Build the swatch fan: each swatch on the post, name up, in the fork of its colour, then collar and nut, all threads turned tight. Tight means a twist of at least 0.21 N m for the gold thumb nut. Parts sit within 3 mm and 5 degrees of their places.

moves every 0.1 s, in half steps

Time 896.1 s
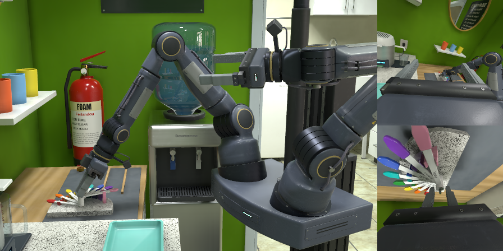C514 R412634565449584482534500406028e484520592 L510528489406507532529471591110e637520502

R495440522
R489436543500496500500
R485454555502484496500
R486476561504474494500
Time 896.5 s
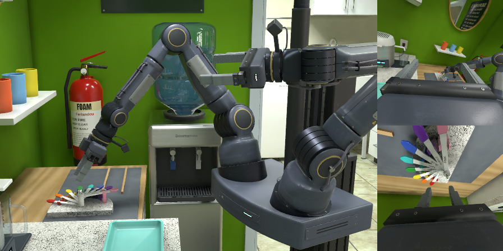C514 R410622571450585480538501408044e488516608 L510527489406507532529471591110e637520502

R486486565503468492500e495524607
R486490565505460492500e494530593
R486494567507448490500e490540589
R485496577509440487500
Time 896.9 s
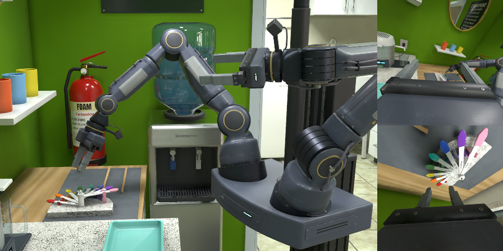C514 R407620585463589471563501422044e486523629 L510527489406507532529471591110e637520502

R484498587511434487500
R482502597515426489500
R481504603517422491500
R481506603520422493500
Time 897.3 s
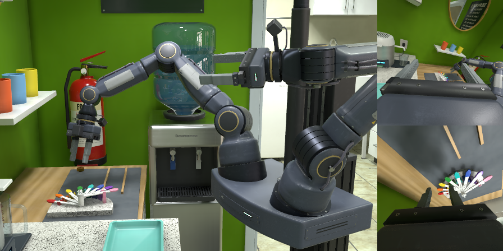C514 R403620605487594468593500464044e481535640 L510527490406507532529471591110e637520502

R481510605520422497500
R479512606520424499500
R477516608522422503500
R477518606522424507500
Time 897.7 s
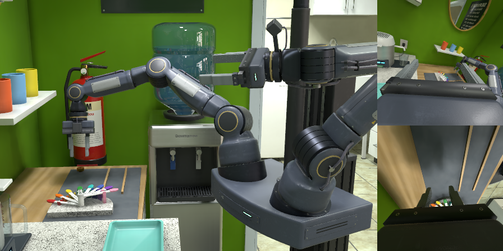C514 R398623628504598479598500519044e472548642 L510527490406507532529471591110e637520502

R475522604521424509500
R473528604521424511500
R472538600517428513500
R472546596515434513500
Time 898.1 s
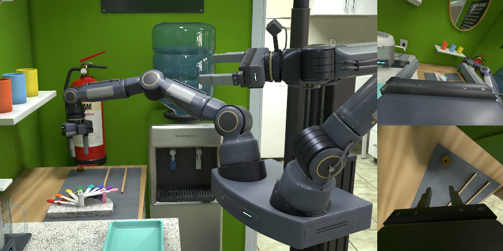C514 R392629649504600495574501567044e467560642 L510527490406507532529471591110e637520502

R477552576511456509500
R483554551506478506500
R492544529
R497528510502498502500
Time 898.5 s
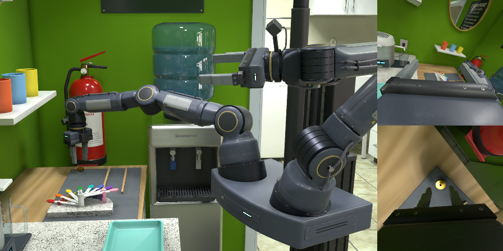C514 R388640662501600499558500581044e463573641 L510527490406507532529471591110e637520502

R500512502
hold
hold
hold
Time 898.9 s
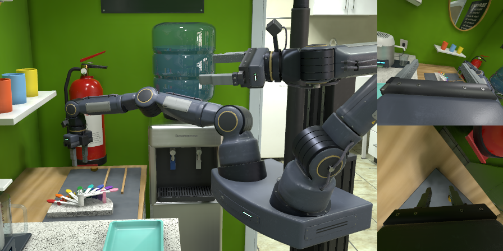C514 R388642662500600500558500581044e463574641 L510527490406507532529471591110e637520502

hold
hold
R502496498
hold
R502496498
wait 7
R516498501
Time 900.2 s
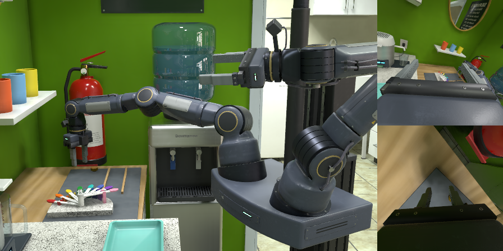C514 R388642662500600500558500581044e463574641 L510527490406507532529471591110e637520502

R534498502e537452546
R555494507
R564496504
R556496502
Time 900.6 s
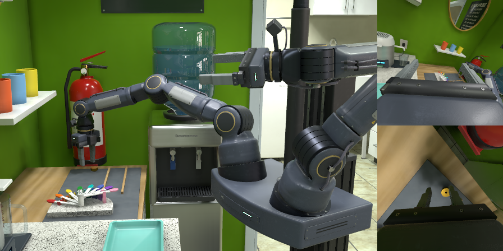C514 R396642663500600500558500581044e472562651 L510527490406507532529471591110e637520502

R536498500
R518498501
hold
hold
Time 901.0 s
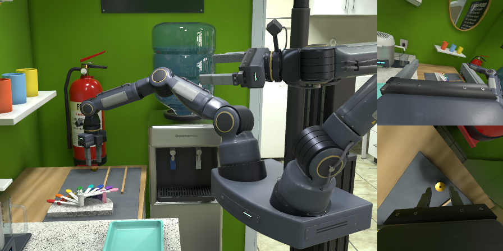C514 R402642663500600500558500581044e476557653 L510527490406507532529471591110e637520502

hold
R504516500500492500500
R504532502500484500500
R504536502500480500500
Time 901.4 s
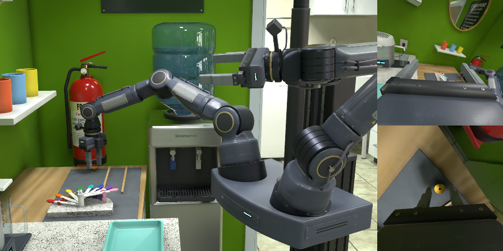C514 R403646663500600500552500585044e475559654 L510527490406507532529471591110e637520502

R502526500500482500500
R502514498
R502504500
R502500500
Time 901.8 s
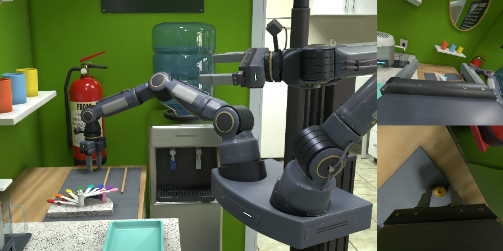C514 R403650663500600500547500588044e475562654 L510527490406507532529471591110e637520502

R502498500500500500460
R502498500500500500460
R502498498500500500460
hold
hold
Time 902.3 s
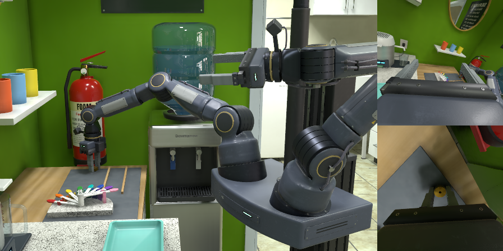C514 R402650663500600500547500588029e475562654 L510527490406507532529471591110e637520502

R502498500500500502471
hold
R502498500500500500500
hold
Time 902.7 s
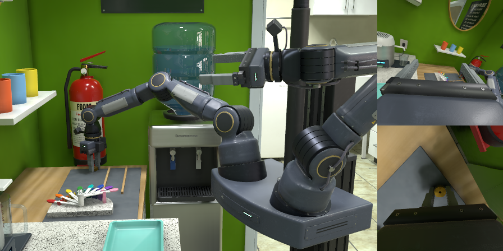C514 R403650663500600500547500588028e475562654 L510527490406507532529471591110e637520502

R502498500
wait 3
R502480500
R504460494
R504436472500502500500
